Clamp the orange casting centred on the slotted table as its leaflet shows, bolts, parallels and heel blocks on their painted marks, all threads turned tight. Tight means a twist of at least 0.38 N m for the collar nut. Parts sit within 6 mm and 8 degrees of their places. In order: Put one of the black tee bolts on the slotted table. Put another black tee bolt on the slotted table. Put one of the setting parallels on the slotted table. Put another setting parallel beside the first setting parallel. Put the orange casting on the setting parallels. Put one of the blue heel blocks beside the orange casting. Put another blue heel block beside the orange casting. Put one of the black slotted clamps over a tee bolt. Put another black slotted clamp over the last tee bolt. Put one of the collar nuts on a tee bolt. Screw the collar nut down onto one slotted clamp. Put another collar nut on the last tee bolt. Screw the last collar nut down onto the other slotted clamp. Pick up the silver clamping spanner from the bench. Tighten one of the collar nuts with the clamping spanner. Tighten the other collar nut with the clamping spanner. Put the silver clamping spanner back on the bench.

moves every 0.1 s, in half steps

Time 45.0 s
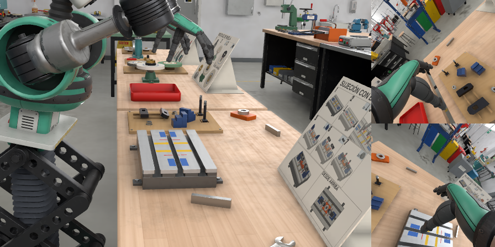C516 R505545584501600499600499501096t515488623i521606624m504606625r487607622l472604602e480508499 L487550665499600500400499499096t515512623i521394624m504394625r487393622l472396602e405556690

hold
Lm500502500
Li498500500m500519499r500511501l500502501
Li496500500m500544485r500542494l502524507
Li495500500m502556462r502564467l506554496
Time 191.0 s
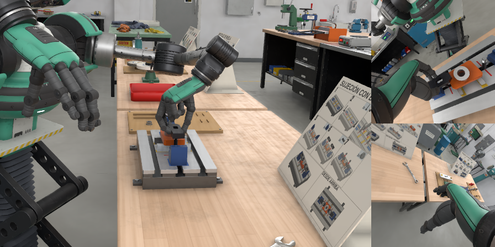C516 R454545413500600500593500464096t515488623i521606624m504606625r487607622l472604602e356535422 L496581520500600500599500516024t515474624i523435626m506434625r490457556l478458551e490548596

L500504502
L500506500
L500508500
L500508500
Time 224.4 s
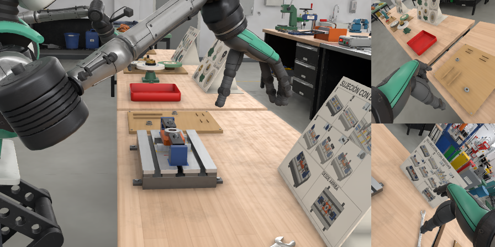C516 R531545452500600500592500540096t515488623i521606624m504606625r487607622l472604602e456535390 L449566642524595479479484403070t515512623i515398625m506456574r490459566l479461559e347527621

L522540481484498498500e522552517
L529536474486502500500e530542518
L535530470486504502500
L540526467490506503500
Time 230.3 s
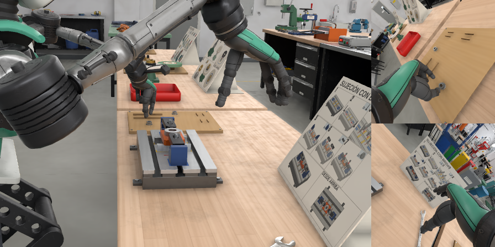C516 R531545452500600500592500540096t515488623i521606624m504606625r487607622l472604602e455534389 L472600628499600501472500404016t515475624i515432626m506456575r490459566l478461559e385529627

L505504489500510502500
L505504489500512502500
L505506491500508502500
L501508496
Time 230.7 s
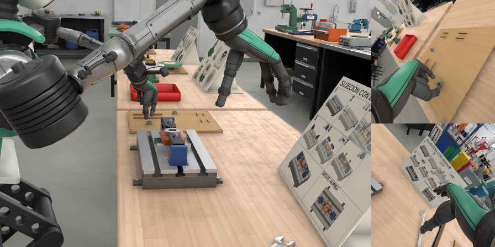C516 R531545452500600500592500540096t515488623i521606624m504606625r487607622l472604602e455534389 L472601626498600501466500406016t515475624i515432626m506456575r490459566l478461559e385529627

L500510498500502500500
L498512500
L498512500
L500512500
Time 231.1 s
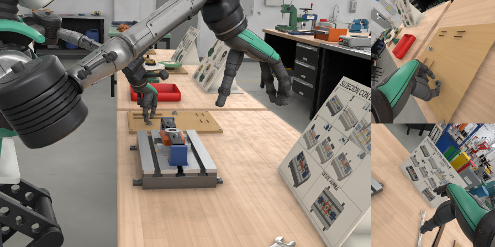C516 R531545452500600500592500540096t515488623i521606624m504606625r487607622l472604602e455534389 L472603626498600501465500406016t515475624i515432626m506456575r490459566l478461559e385530627

L500510500
L500512500
L500510500
L500508500
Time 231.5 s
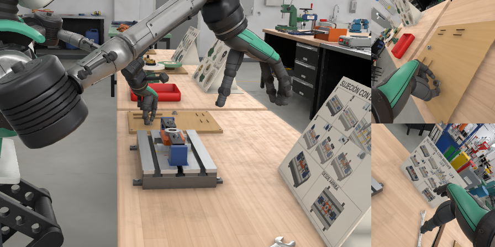C516 R531545452500600500592500540096t515488623i521606624m504606625r487607622l472604602e455534389 L472605626498600501465500406016t515475624i515432626m506456575r490459566l478461559e386530627

hold
L498502500
L500502500
hold
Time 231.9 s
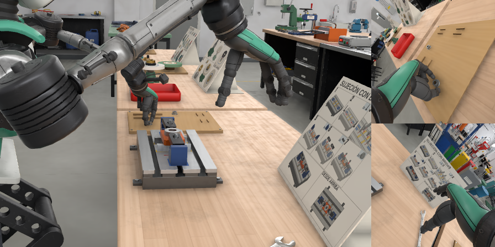C516 R531545452500600500592500540096t515488623i521606624m504606625r487607622l472604602e455534389 L472606626498600501465500406016t515475624i515432626m506456575r490459566l478461559e386531627

L500502500
hold
L500500500
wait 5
Lt500499500
L498500500t500495500i500505500
hold
Lt500495500i500506500
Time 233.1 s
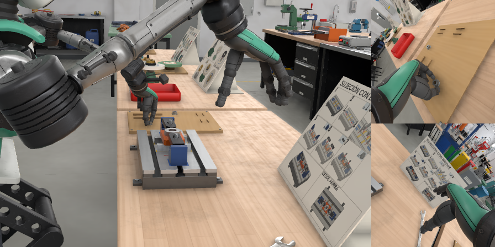C516 R531545452500600500592500540096t515488623i521606624m504606625r487607622l472604602e455534389 L472606626498600501465500406011t515472624i515434626m506456575r490459566l478461559e386531628

Lt500496500i500506500
Lt500496500i500506500
Lt500496500i501507500
Lt500500499i501503499
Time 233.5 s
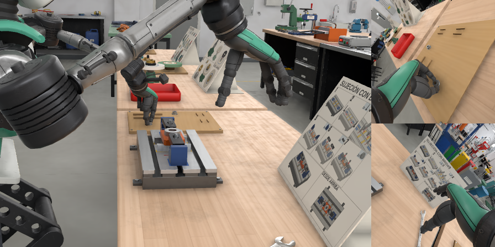C516 R531545452500600500592500540096t515488623i521606624m504606625r487607622l472604602e455534389 L472606626498600501465500406006t515468624i515438626m506456575r490459566l478461559e386531627

Lt500495498i501508497m500500499
Lt501490497i502511496m500500497r500500497l501500497
Lt502486496i502513496
Li502512496m500500497
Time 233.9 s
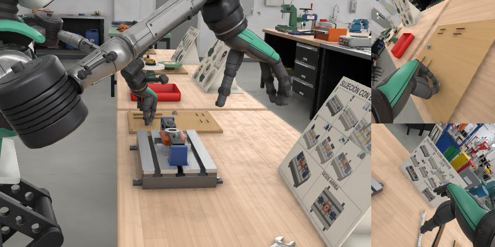C516 R531545452500600500592500540096t515488623i521606624m504606625r487607622l472604602e455534389 L472606626498600501465500406005t515468624i516441625m506456572r490459563l479461557e386531627

Lm500500497r500500497l501499498
Lm500500497l501499498
Lm500500497r500500497l500500498
Lm500500497r500500497l500500498
L500498500
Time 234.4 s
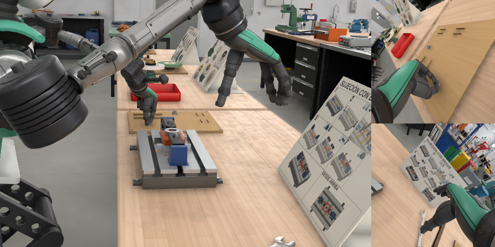C516 R531545452500600500592500540096t515488623i521606624m504606625r487607622l472604602e455534389 L472606626498600501465500406004t515468624i516441625m506456568r491460560l479460554e386531627

L500488500m500500497r500499497l500499498
L502474500
L502450500m500500497l500499498
L502432498m500500497r499499499
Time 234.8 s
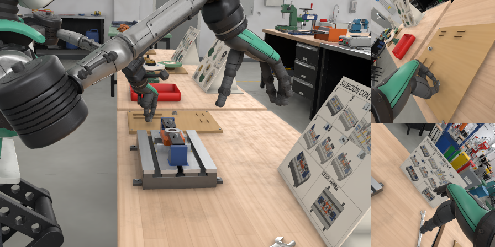C516 R531545452500600500592500540096t515488623i521606624m504606625r487607622l472604602e455534389 L472601626498600501465500406004t515468624i516441625m506456565r491459557l479459552e385530628

L502420498
L501418496
L505418489500496500500m500499499r500499499l500499500e501472494
L509424475500492500500e517466492
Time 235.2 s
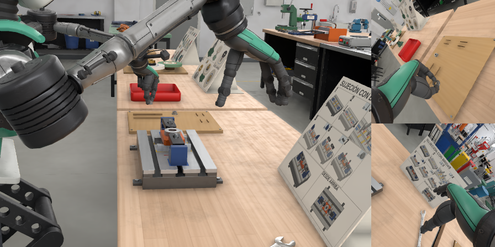C516 R531545452500600500592500540096t515488623i521606624m504606625r487607622l472604602e455534389 L473585625498600501466500406004t515468624i516441625m506456563r490458556l478459551e383526627

L518436449500486500500
L523456423498480502500
L530474404500474502500
L531490395500472502500e598470464
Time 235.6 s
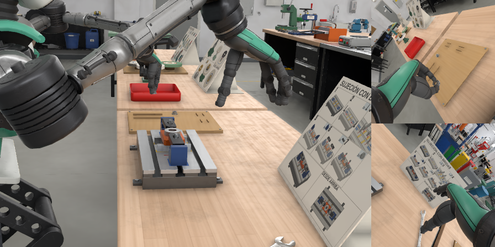C516 R531545452500600500592500540096t515488623i521606624m504606625r487607622l472604602e456534389 L476576614498600501476500403005t515468624i516441625m506455562r490457556l478458551e395520624

L531498391500472502500e601474455
L531498389498470500500e600464441
L533498389498470500500e594452428
L533496391500470500500e588450417
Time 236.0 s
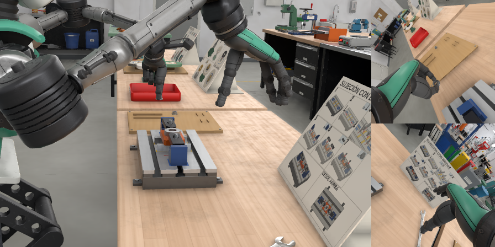C516 R531545452500600500592500540096t515488623i521606624m504606625r487607622l472604602e455534389 L483575589498600500499500400005t515468624i516441625m506455562r490457556l478458551e414512612

L531496391500472500500e583450403
L529496394500472500500e572456398
L528496402500474500500e563476408
L525498412498476500500e555502425
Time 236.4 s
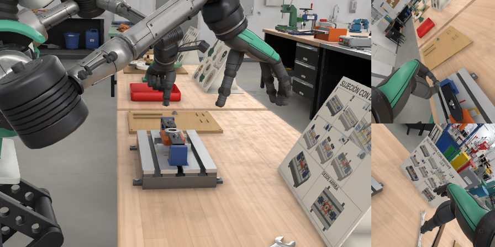C516 R531545452500600500592500540096t515488623i521606624m504606625r487607622l472604602e456534390 L488575568497600501518502402005t515468624i516441625m506455562r490457556l478458551e429504593

L519498429498480500500e541512444
L515500446498486500500e531508454
L510498467500492500500e518504470
L505498479500494500500
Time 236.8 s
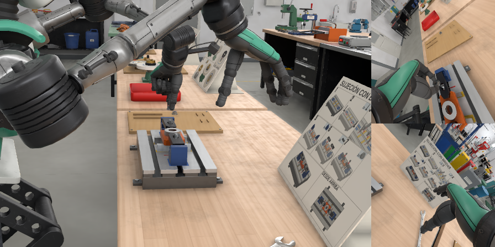C516 R532545452500600500591500540096t515488623i521606624m504606625r487607622l472604602e455534389 L492574556497600501529502404005t515468624i516441625m506455562r490457556l478458551e436506583

hold
hold
hold
L500498500
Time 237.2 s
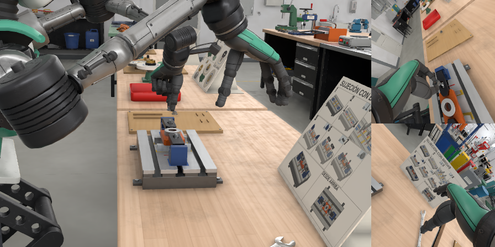C516 R532545452500600500592500540096t515488623i521606624m504606625r487607622l472604602e455534389 L492575555497600501530501405005t515468624i516441625m506455562r490457556l478458551e437506582

hold
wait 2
L500504500
L500508502
L498516502
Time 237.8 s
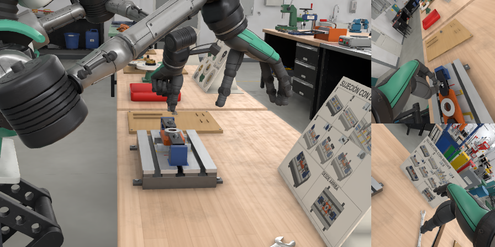C516 R531545452500600500592500540096t515488623i521606624m504606625r487607622l472604602e455534389 L492575555497600501530501405005t515468624i516441625m506455562r490457556l478458551e437507582

L497520504500500498500
L497520504
L497516504
L498512502
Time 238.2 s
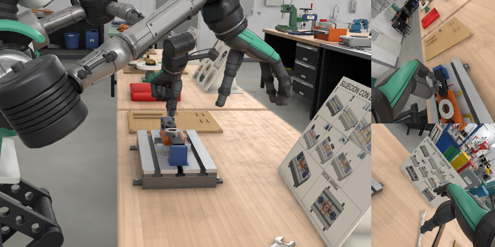C516 R531545452500600500592500540096t515488623i521606624m504606625r487607622l472604602e455534389 L492579556498600500530501405005t515468624i516441625m506455562r490457556l478458551e437508583

hold
L500502500
hold
hold
L498502500
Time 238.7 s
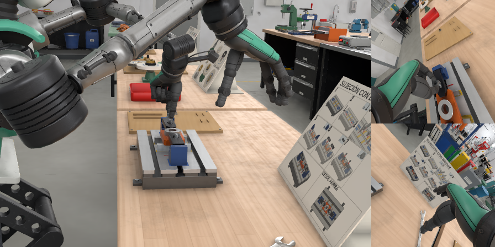C516 R531545452500600500592500540096t515488623i521606624m504606625r487607622l472604602e455534389 L492580556498600500530501405005t515468624i516441625m506455562r490457556l478458551e437508583

L498506500
L498510502
L498512502t503487496i502511496
L498510500
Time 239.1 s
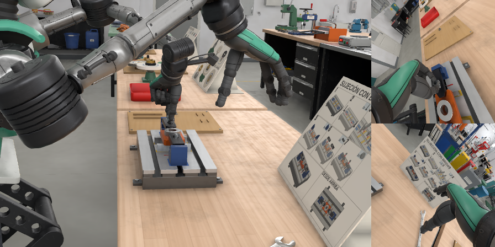C516 R531545452500600500592500540096t515488623i521606624m504606625r487607622l472604602e455534389 L491582556498600500530501405005t516468624i516441625m506455562r490457556l478458551e438509583

L500506500
hold
L500502500
hold
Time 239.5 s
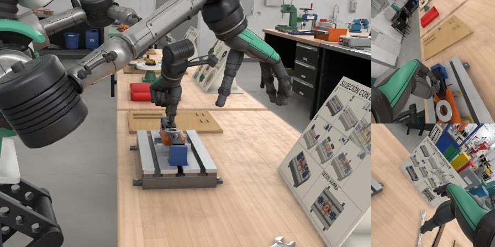C516 R531545452500600500592500540096t515488623i521606624m504606625r487607622l472604602e455534389 L491583556498600500530501405005t517467624i516440625m506455562r490457556l478458551e438510584

L498504498
hold
L500504500
L500500500
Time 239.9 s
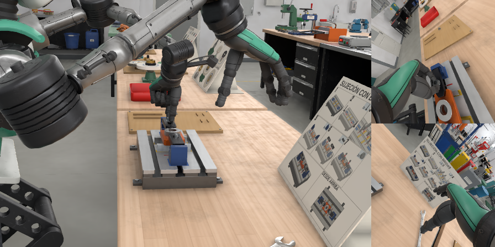C516 R531545452500600500592500540096t515488623i521606624m504606625r487607622l472604602e455534389 L491583556498600500530501405005t517468624i516441625m506455562r490457556l478458551e438510583

hold
hold
hold
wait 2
L500500500500518498500
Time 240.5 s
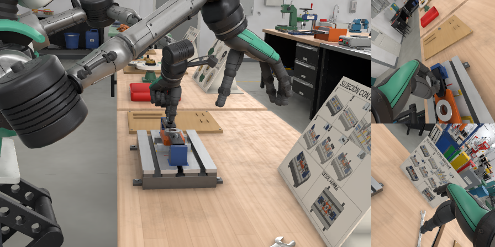C516 R531545452500600500592500540096t515488623i521606624m504606625r487607622l472604602e455534389 L491583556498600500530501404005t517468624i516441625m506455562r490457556l478458551e438510583

L500498500499538494500
L498498500499562494500
L500498500500580498500t500488496e466478538
L500498500502594500500
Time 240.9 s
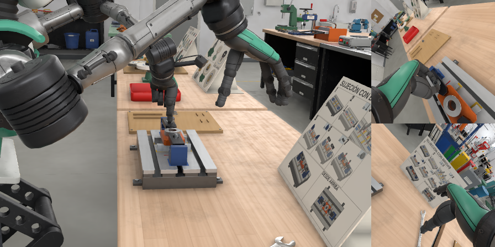C516 R531545452500600500592500540096t515488623i521606624m504606625r487607622l472604602e455534389 L491583556500600500484500401005t518468624i516441625m506455562r490457556l478458551e433507589

L500498500502602498500e448478555
L498498498500606498500
L498498498500606498500e434496569
L498498500500606498500
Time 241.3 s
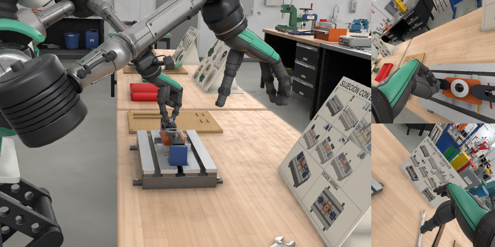C516 R531545452500600500592500540096t515488623i521606624m504606625r487607622l472604602e455534389 L491583556500600500422500437005t518467624i516440625m506455562r490457556l478458551e422504601

L500498500500606498500e426516570
L500498500500606498500t498488496
L500498502500604498500
L500498502500598498500e449528543
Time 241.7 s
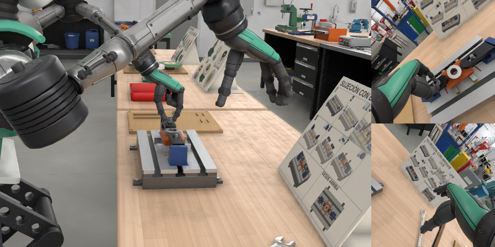C516 R532545452500600500592500540096t515488623i521606624m504606625r487607622l472604602e455534389 L491583556500600501400500505005t516467624i516440625m506455562r490457556l478458551e409509614

L500498502500588498500
L500496502500582500500
L502498504500580500500e495556523
L502498504500582500500e505588524
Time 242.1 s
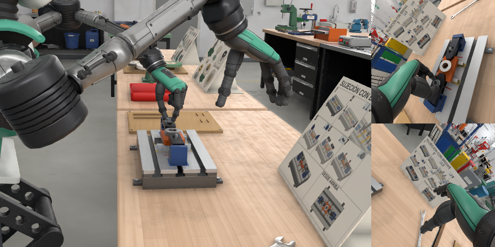C516 R532545452500600500592500540096t515488623i521606624m504606625r487607622l472604602e455534389 L492583556501600501419500559005t516467624i516440625m506455562r490457556l478458551e405516619

L501500506500588500500e520602516
L499500506500598502500
L500500502500604502500
L500500500500608502500
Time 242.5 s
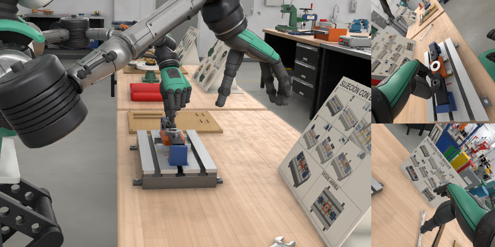C516 R531545452500600500592500540096t515488623i521606624m504606625r487607622l472604602e455534389 L492583556501600501465499594004t516466623i516439626m506455562r490457556l478458551e412532619

L500500500500608502500
L500502500500606502500e583514439
L500502498500600502500
L500500498502592502500e570492433
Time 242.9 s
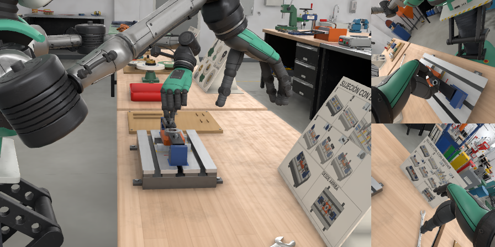C516 R531545452500600500592500540096t515488623i521606624m504606625r487607622l472604602e455534389 L492583556501600499544500590004t515466623i516439626m506455562r490457556l478458551e427536608

L500500498502572502500
L500500500502550500500
L498500500502530500500
L498500500502516500500
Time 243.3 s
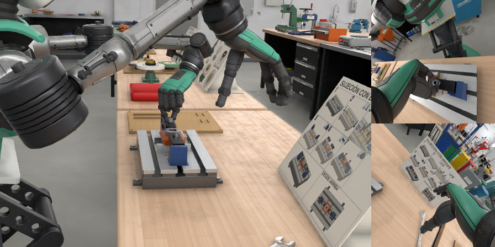C516 R531545452500600500592500540096t515488623i521606624m504606625r487607622l472604602e455534389 L492583556500600500570500571004t515466623i516439626m506455562r490457556l478458551e434535600

Lt501490497i502514495
L500500500500502500500
hold
hold
L500500502500498500500t500493498i501508498
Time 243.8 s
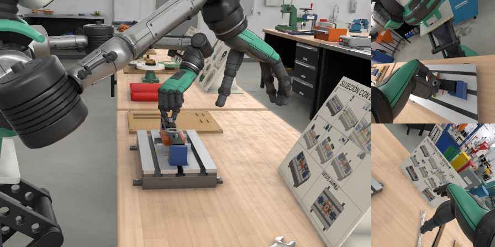C516 R531545452500600500592500540096t515488623i521606624m504606625r487607622l472604602e455534389 L492583555500600500571500570005t516467624i516440625m506455562r490457556l478458551e435535599

L500498502500496500500t500499500i500501500
L500498500500492500500t500501500i500499500e495492505
L500498500500488500500t500502500i500499500
L500498500500478500500t500502500i500498500
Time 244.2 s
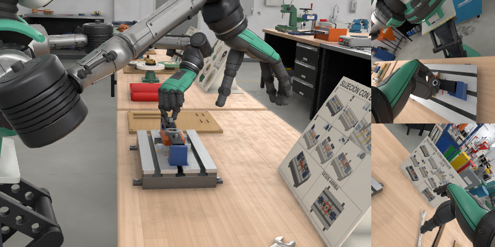C516 R532545452500600500592500540096t515488623i521606624m504606625r487607622l472604602e455534389 L492583556500600500568500574007t515469624i516438626m506455562r490457556l478458551e434534600

L498500500500462500500t500503500i500498500
L498498500500438500500t500506500i500494499m500501503r500501502l500501502
L500498502500420500500t500505500m500501504r500501504l500501503e443494557
L500498502498406498500i499495500m500501508r500503505l501502505
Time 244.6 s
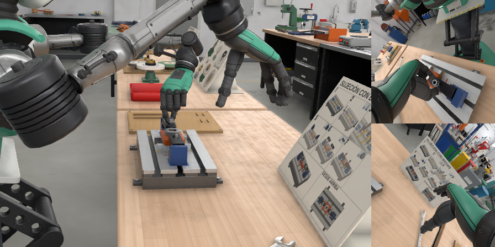C516 R532545452500600500592500540096t515488623i521606624m504606625r487607622l472604602e455534389 L492583556500600501542499591013t515473624i516435625m506455564r490458557l478458552e427534608

L498498500498398498500m500501507r500501506l500501503
L498496500498392498500m500502505r500500504e418478554
L498496500498392498500t500501501m500501503r500500504l501502503
L500496498498398498500m500500502r500500502
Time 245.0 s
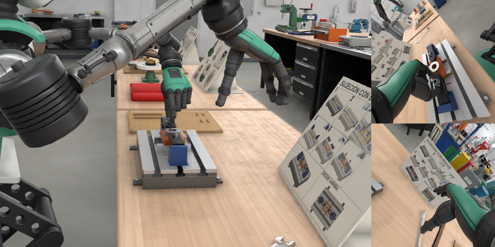C516 R531545452500600500591500540096t515488623i521606624m504606625r487607622l472604602e455534389 L492583556500600501465499593016t515475624i515430626m506458572r490459564l478460556e412530619

L500498496496404499500r500500502l501501503e455448514
L500496496498410498500m500499502r500500501
L500496498498412498500e481434492
L498498496498412500500e497452488
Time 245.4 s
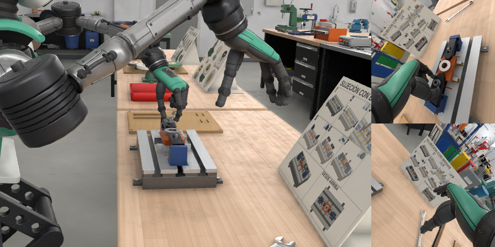C516 R531545452500600500592500540096t515488623i521606624m504606625r487607622l472604602e455534389 L492583556500600501420499560017t515476625i515430626m506457573r490460566l479461559e405519620

L498500498498410500500e513488490
L500500498500404500500
L502500500500398500500
L504496500500394500500
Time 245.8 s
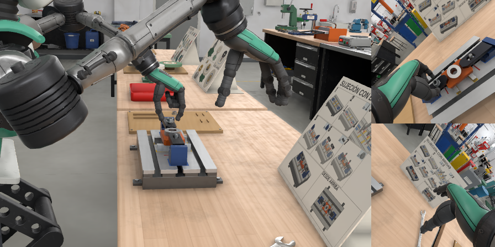C516 R531545453500600500592500540096t515488623i521606624m504606625r487607622l472604602e456534389 L492583556500600500400500491017t515476625i515430626m506457574r490460566l479461559e410516617

L500500498500392502500e575478442
L500500498500390502500
L500500498500390502500e577478424
L500500500500392504500e573486420
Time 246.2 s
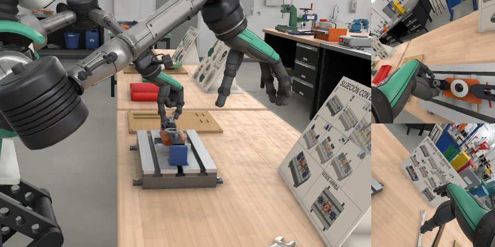C516 R531545452500600500592500540096t515488623i521606624m504606625r487607622l472604602e456534390 L492583556501600499426500433017t515476625i515430626m506457574r490460566l479461559e424513605

L500498500500392504500
L498502498500394504500e558506428
L500500498500400504500e548504432
L500500498500410504500
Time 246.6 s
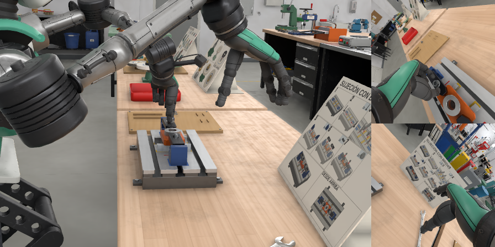C516 R532545452500600500592500540096t515488623i521606624m504606625r487607622l472604602e455534389 L492583556501600500498500400017t515476625i515430626m506457574r490460566l479461559e435512591

L498502498500432502500e524508463
L498498500500454500500e512492470
L498498500500474500500
L498500500498486502500
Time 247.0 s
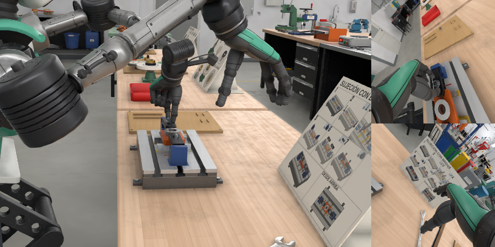C516 R531545452500600500592500540096t515488623i521606624m504606625r487607622l472604602e455534389 L492583556501600501534500406017t515476625i515430626m506457574r490460566l479461559e438513585

hold
hold
L498500500500500500500
hold
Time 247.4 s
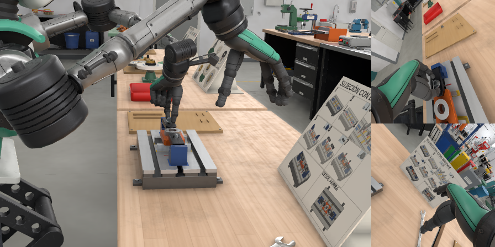C516 R532545452500600500592500540096t515488623i521606624m504606625r487607622l472604602e455534389 L492583556500600500536500407017t515476625i515430626m506457574r490460566l479461559e439513584

hold
L500502500500496500500t500494500i500506500
L500504500500492500500
L500504498500496500500t500494500i500506500
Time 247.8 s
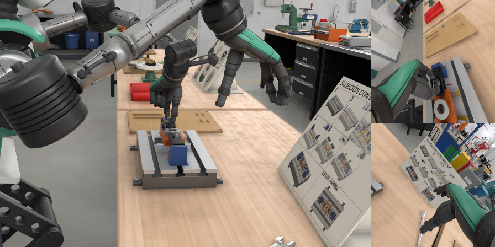C516 R531545452500600500592500540096t515488623i521606624m504606625r487607622l472604602e455534389 L492583555500600500539500408011t515472625i515434626m506457574r490460566l479461559e439513584

L500500500500502500500t500495500i501506500
L500500500500506500500t500495500i501506500
L500500500500508500500t500495500i501506500
L500500500500520500500t500497499i500504499
